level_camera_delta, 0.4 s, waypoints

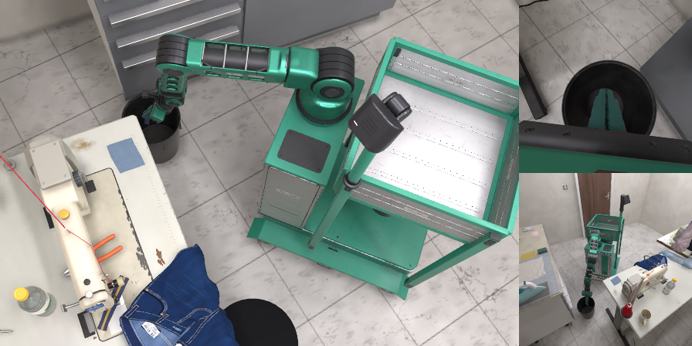R -307 2045 1003, -49 87 12, 25 0 97, 3. Camera 2373, 7 93 35, 100 -7 0

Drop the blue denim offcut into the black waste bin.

R500500501500501500540
